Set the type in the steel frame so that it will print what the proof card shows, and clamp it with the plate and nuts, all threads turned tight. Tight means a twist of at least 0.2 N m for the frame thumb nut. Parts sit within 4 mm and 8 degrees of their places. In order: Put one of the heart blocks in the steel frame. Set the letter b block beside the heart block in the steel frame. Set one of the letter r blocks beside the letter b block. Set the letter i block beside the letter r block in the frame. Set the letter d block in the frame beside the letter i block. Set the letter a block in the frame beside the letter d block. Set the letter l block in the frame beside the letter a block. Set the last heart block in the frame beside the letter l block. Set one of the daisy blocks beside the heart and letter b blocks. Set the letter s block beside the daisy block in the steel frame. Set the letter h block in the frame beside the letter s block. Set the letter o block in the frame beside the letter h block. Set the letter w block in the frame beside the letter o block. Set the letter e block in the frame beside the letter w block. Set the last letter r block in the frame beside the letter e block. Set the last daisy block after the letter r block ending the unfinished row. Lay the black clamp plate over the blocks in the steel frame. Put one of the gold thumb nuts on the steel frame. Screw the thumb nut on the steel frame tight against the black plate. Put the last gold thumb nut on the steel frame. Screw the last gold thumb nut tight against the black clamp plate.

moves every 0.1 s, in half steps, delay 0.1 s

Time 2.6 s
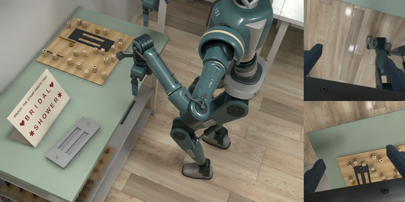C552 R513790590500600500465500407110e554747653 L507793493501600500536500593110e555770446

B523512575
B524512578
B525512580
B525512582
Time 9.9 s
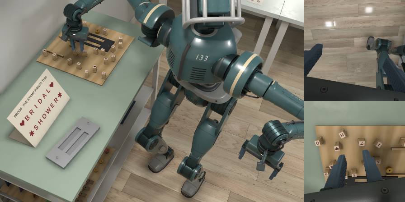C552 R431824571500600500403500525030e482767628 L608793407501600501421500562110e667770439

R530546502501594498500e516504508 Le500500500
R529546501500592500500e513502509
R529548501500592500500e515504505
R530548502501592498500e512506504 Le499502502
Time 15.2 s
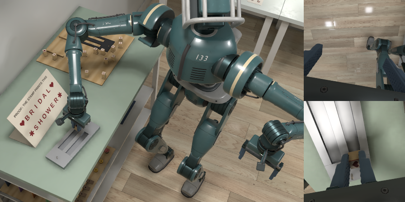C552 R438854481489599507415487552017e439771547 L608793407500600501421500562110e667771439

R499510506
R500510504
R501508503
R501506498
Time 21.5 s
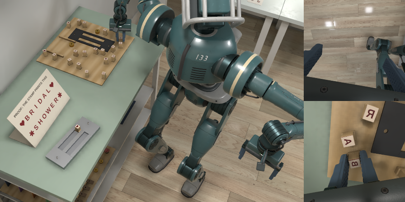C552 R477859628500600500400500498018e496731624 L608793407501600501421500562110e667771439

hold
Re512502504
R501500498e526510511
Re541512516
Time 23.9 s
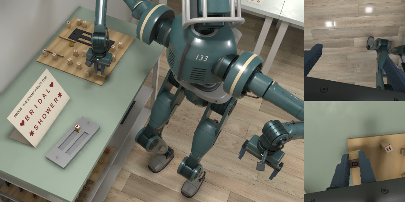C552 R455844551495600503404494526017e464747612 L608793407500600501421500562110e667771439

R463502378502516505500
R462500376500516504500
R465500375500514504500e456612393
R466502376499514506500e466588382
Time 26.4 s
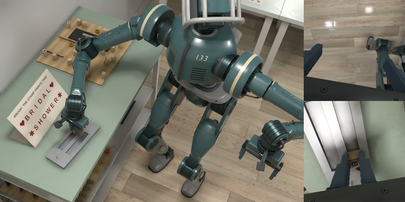C552 R436857479489599506415487552017e446800551 L608793407500600501421500562110e667771439

R503502499496500494500
R500504500492500485500
R499506502490500484500
R500508504493500487500
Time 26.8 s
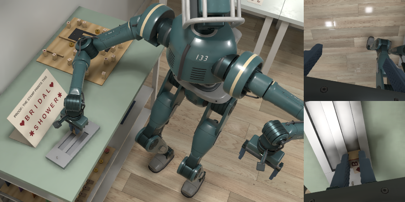C552 R436858479494600504415493552017e446801552 L608793407500600501421500562110e667771439

R501508503495500493500
R502508501
R502506501500500500500
hold
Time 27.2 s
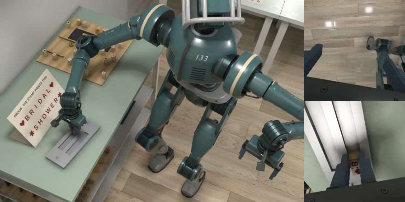C552 R436859479500600499415500552017e446801555 L608793407500600501421500562110e667771439

hold
R500500500500500500500
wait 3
R500500500500500500513
hold
hold
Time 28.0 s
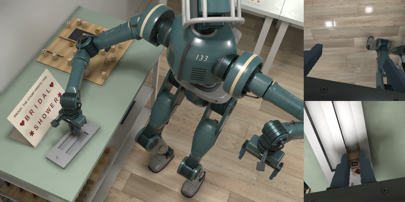C552 R436859479500600499415500552018e446801555 L608793407500600501421500562110e667771439

hold
R500496500
R502478501
R503460508
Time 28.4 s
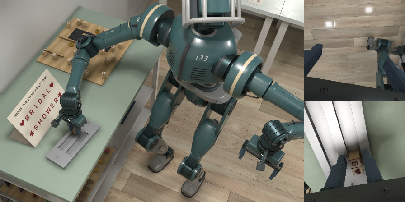C552 R436859479500600499415500552030e446801555 L608793407501600501421500562110e667771439

R509450531501504498500
R517452560501510498500
R526470591500524500500
R533488613500536500500
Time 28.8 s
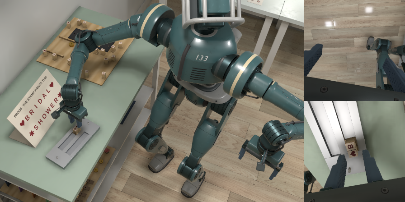C552 R438849486500600499417500555030e445797561 L608793407501600501421500562110e667771439

R535498621501544498500
R537500622501546498500
R536502624501548498500
R535500621501548498500
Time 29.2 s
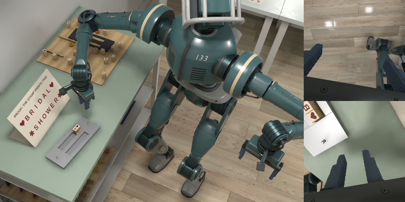C552 R445848510500600499437500577030e447787586 L608793407500600501421500562110e667771439

R534500623501550498500
R535500621501548498500
R534500623501548498500
R535500621501548498500
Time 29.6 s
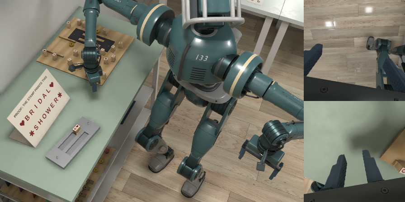C552 R452848536500600500468500595030e455761605 L608793407500600501421500562110e667771439

R534500620500548500500e568386525
R534502620500548500500
R534504620500550500500
R533508617500546500500
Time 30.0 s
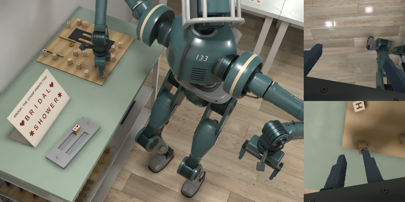C552 R459848563500600500503500600030e469736611 L608793407501600501421500562110e667771439

R533512613500538500500
R530514605501530498500
R523510583501518498500
R516506557
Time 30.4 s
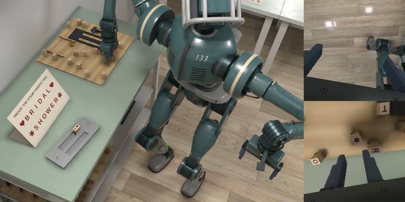C552 R466850587500600500532500595030e479725612 L608793407500600501421500562110e667771439

R508502529
hold
hold
R500504500
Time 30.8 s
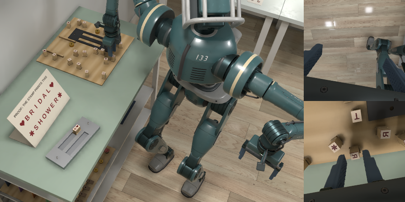C552 R468851595500600500534500594030e480723612 L608793407500600501421500562110e667771439

R501520498
R504534497
R504536497
R501530498500500500470
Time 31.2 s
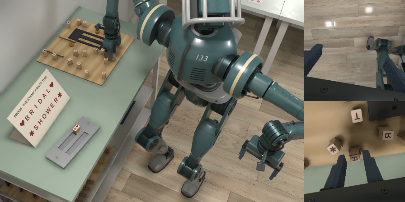C552 R469855594500600500534500594030e480728615 L608793407500600501421500562110e667771439

R499518497
R500506500
hold
hold
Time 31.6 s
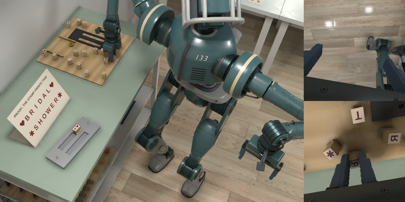C552 R469859594500600500534500594018e479733617 L608793407500600501421500562110e667771439

hold
R500496500
R500478500
R499456497
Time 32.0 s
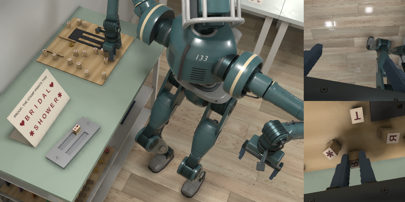C552 R469858594500600500534500594017e479732617 L608793407501600501421500562110e667771439

R494438481500498500500e506434458
R489434461499494502500e504432448
R480452429501484503500e493466465
R472478401502472501500e475512492
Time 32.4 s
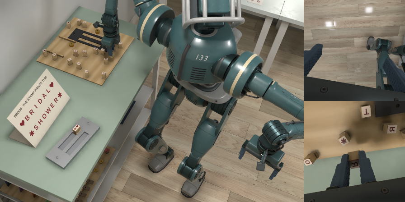C552 R467846589499600500531500595017e481720610 L608793407501600501421500562110e667771439

R466494386502462501500e452544503
R462498380503458504500
R462500380503456504500
R462500380503454504500
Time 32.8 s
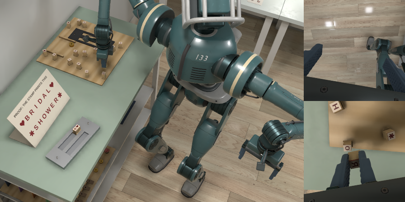C552 R460844564498600502504498600017e472727608 L608793407501600501421500562110e667771439

R462500380503454504500
R462500380503454504500
R461500382503456504500
R463500383504458504500e455692448
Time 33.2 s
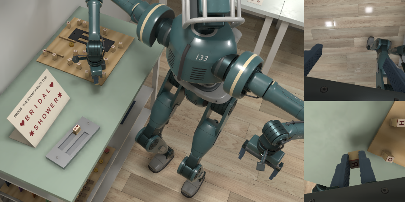C552 R452844538495600503470496595017e456752606 L608793407500600501421500562110e667771439

R463502383505458503500e465676415
R462500380505456503500
R463500378505456503500
R465500379505454503500
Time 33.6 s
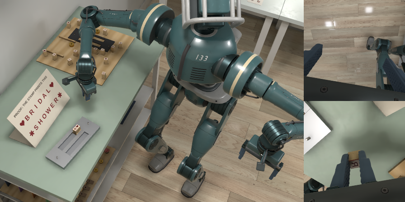C552 R444844513493600505442492581017e448788589 L608793407501600501421500562110e667771439

R463500378505454503500
R460502379504458504500
R463506383504468504500
R467512392503476504500
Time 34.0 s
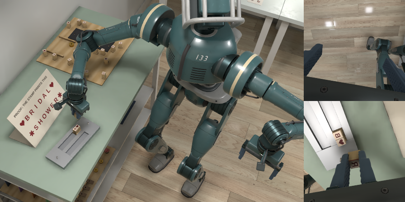C552 R437844487490599507420488559017e446800562 L608793407501600501421500562110e667771439

R479530427
R488548465499496502500
R496550491
R499538502
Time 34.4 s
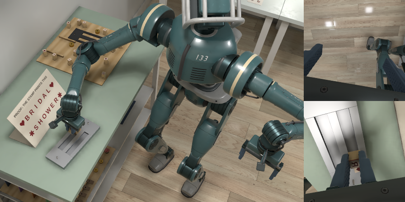C552 R433851474489599507416487552017e448802545 L608793407501600501421500562110e667771439

R501520503
hold
R499500502
hold
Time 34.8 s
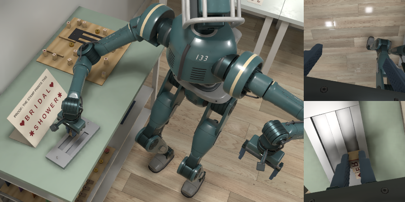C552 R434855474489599507416487552017e449803546 L608793407501600501421500562110e667771439

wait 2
R500502500
R503504504
R504508506
R502508505
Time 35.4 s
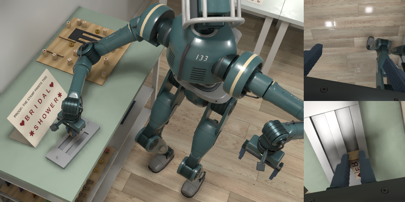C552 R434855475489599507416487552017e449803546 L608793407500600501421500562110e667771439

R502510501
hold
R503504499
R503502499496500494500
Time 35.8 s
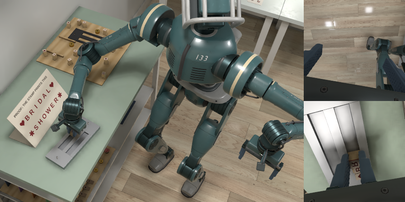C552 R434857475489599507416487552017e449804547 L608793407500600501421500562110e667771439

R500504500490500484500
R501506503488500483500
R502508505493500487500
R503508504496498494500
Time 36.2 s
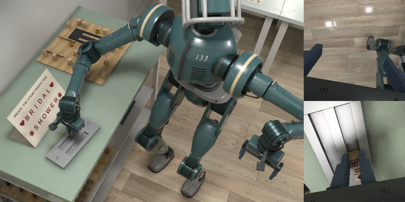C552 R434858476497600502415496553017e449804549 L608793407501600501421500562110e667771439

R502510501
R502508501
hold
hold
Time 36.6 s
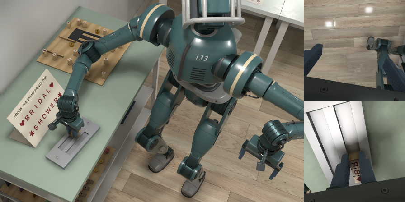C552 R434859476500600500415500552017e449805550 L608793407501600501421500562110e667771439

R500500500
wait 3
R500500500500500500513
hold
hold
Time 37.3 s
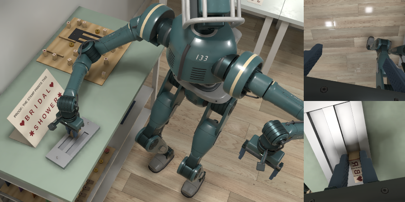C552 R434859476500600500415500552025e449805550 L608793407500600501421500562110e667771439

hold
R500496500
R501478503
R501460507
R501450534500496500500
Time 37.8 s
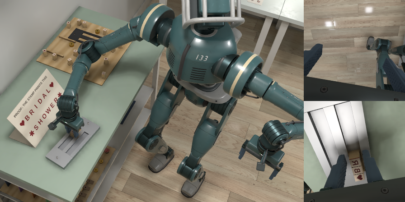C552 R434857476500600500415500552030e448804550 L608793407501600501421500562110e667771439

R502452566500490500500
R503470600501476498500
R504490621501464498500
R502500629501456498500
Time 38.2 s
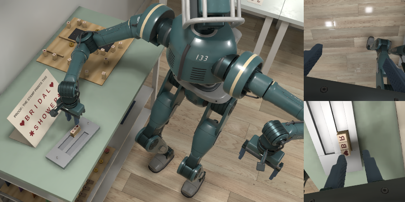C552 R434848489500600500410500544030e446799564 L608793407500600501421500562110e667771439

R501500631501452498500
R497500631501452498500
R491500630501452498500
R482500630501452498500
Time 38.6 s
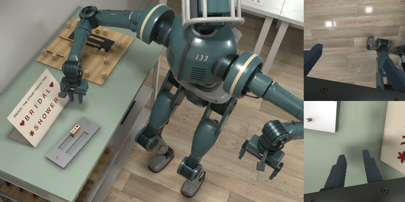C552 R434848516500600500401500512030e448785591 L608793407500600501421500562110e667771439

R475500629501452498500
R468498625500454500500
R463498622500454500500
R458500622500454500500
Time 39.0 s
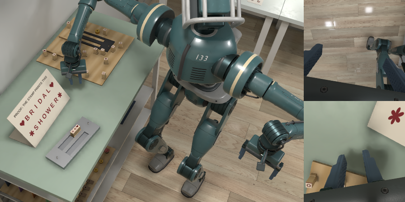C552 R429848544500600500403500477030e455758606 L608793407500600501421500562110e667771439

R459502621500454500500
R458508620500458500500
R462514611500466500500
R469516588502478501500
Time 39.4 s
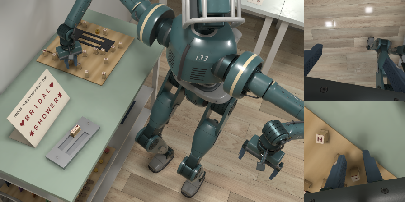C552 R420849570500600499415500447030e462744609 L608793407500600501421500562110e667771439

R478512561502488501500
R489508530
hold
hold
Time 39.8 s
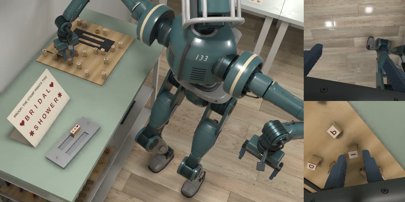C552 R415851584500600500421500438030e464744611 L608793407500600501421500562110e667771439

hold
hold
R504516497500504500500
R506532496500506500500
R505538498
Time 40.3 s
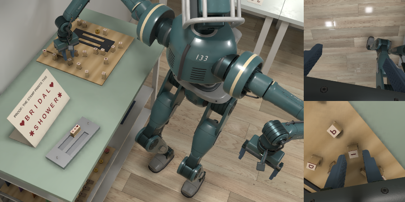C552 R416853584500600500421500439030e463745610 L608793407500600501421500562110e667771439

R502530501500500500470
R500518500500500500500
hold
hold
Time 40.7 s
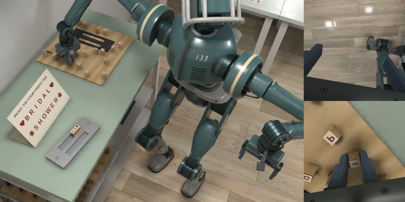C552 R416859584500600500420500440018e461748610 L608793407501600501421500562110e667771439

R500498500
R500478500
R502454496
R507438481500502500500
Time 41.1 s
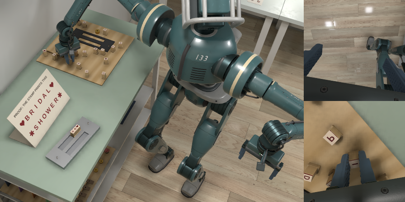C552 R416858583500600500420500440017e461747610 L608793407501600501421500562110e667771439

R514434460500506500500e522470509
R522454426502518501500
R528476395502528501500
R535494381501536503500
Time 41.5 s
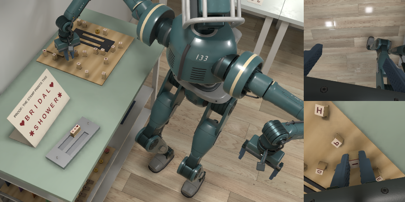C552 R419845575499600500416499446017e465741611 L608793407500600501421500562110e667771439

R535500377502540505500
R534502376502544505500
R530502378500544504500
R526500377499544506500
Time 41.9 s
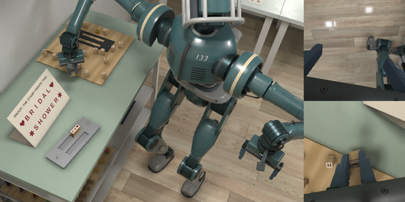C552 R426844549497600503404497471017e457752607 L608793407501600501421500562110e667771439

R521500374499544506500
R517500374499544506500e468652412
R513500372499544506500
R506500373499542506500
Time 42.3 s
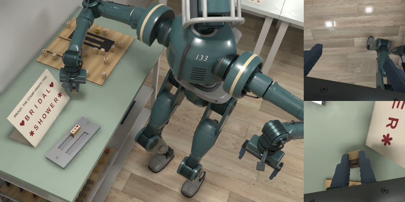C552 R431844522494600504400494504017e449783594 L608793407501600501421500562110e667771439

R504502372499544506500
R498500371498544508500
R495502372498540508500e498524367
R492506377497532505500e501502377
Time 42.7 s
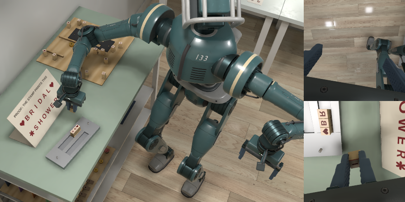C552 R432844495491599506407490535017e447801566 L608793407501600501421500562110e667771439

R491512388497524505500
R496532424496514503500
R502548461
R503550490
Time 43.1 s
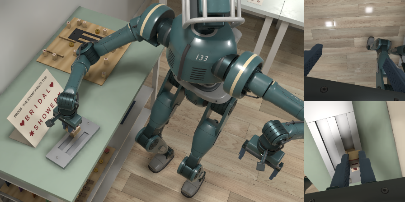C552 R431847472489599508416487552017e448802542 L608793407501600501421500562110e667771439

R504538502
R500520504
R501508503
hold
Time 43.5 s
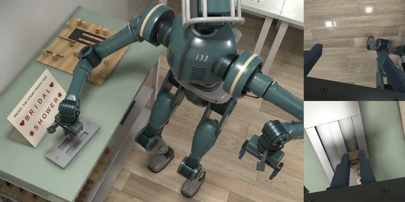C552 R431855471489599507416487552017e450804542 L608793407501600501421500562110e667771439

hold
hold
R501502503
R504506504
R504510504
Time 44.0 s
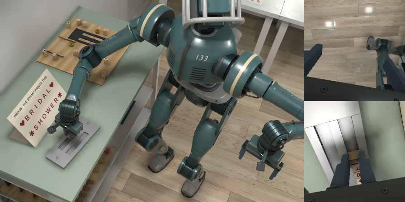C552 R432855472489599507416487552017e450805542 L608793407500600501421500562110e667771439

R502510501
hold
R504504497
R503504499496500494500
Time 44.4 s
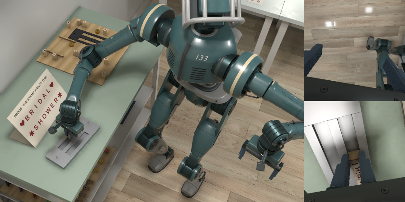C552 R432857472489599507416487552017e450805543 L608793407500600501421500562110e667771439

R500506500491500487500
R501508503490500484500
R502508505493500487500
R503508504495500493500
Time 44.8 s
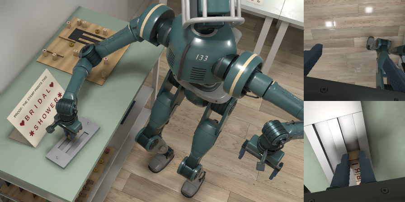C552 R432858472498600501415497553017e450806545 L608793407501600501421500562110e667771439

R502508501
hold
R502504501501500498500
hold
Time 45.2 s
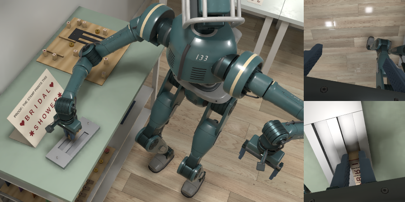C552 R432859473499600500415500553017e450806546 L608793407500600501421500562110e667771439

hold
R500500500500500500500
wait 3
R500500500500500500513
hold
hold
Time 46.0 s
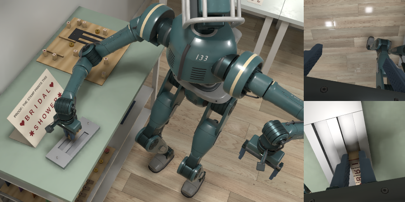C552 R432859473500600500415500553022e450806546 L608793407500600501421500562110e667771439

hold
R500498500
R502482501
R502462505
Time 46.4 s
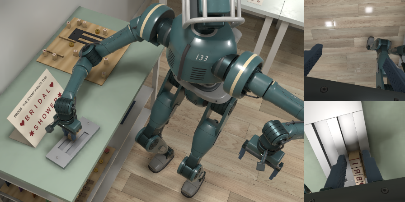C552 R432859473500600500415500553030e450806546 L608793407501600501421500562110e667771439

R500452527500504500500
R500452554501512498500
R501468586501532498500
R503488609500554500500
